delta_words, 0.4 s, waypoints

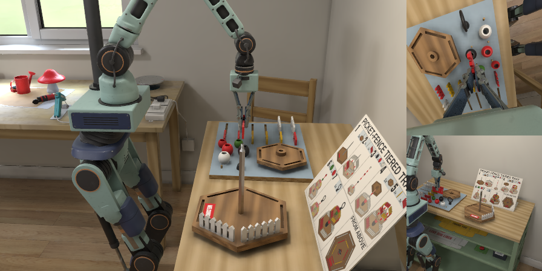R 134 567 1373, 1 100 0, -99 1 12, 6. Base. Camera 701, -1 41 91, 100 2 0

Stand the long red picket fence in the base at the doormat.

R left 72 down 3 near 129 tipnear 1 tipleft 1 close 6 B500500500
